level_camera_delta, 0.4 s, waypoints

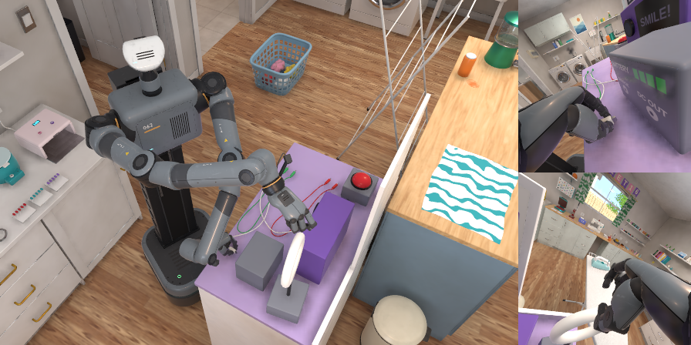R 123 1089 682, 21 97 -12, 59 -23 -78, 16, tips 17 24 108, 26 69 109, 6 44 75, -13 40 67. L -104 1554 854, 31 95 3, -50 19 -84, 0, tips 22 -44 122, 25 -66 127, 6 -44 75, -13 -41 67. Base. Camera 2421, 0 78 63, 100 -1 0

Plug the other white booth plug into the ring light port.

R500500500500500500501t500500500i500500500m500500500r500500500 L501507501499500500500t502491496i499513496m500500500r500500500 B500500500
